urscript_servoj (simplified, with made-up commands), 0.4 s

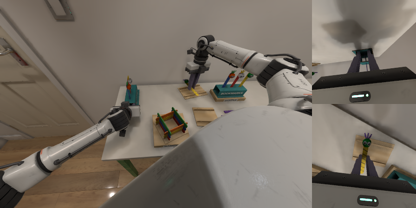R joints 60 74 -56 77 -96 94 15, 435 -540 55, -3 5 -100, -25 -97 -4, 17. L joints 63 3 -91 86 14 -58 70, 555 -162 19, 69 -41 -59, 51 86 0, 26. Torso joints 280. Base. Head -35 48. Camera 133 -45 488, 55 -39 -74, -58 -82 0
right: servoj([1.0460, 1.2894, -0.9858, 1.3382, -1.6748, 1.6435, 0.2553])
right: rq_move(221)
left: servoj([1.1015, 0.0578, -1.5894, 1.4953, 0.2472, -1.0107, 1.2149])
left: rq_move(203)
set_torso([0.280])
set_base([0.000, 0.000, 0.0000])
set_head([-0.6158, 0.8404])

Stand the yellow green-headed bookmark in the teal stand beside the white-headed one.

right: servoj([1.1174, 1.1675, -0.9385, 1.3927, -1.6276, 1.6835, 0.1592])
right: rq_move(255)
left: servoj([1.0967, 0.0540, -1.5962, 1.4763, 0.2684, -1.0070, 1.2065])
set_base([0.000, 0.000, 0.0001])
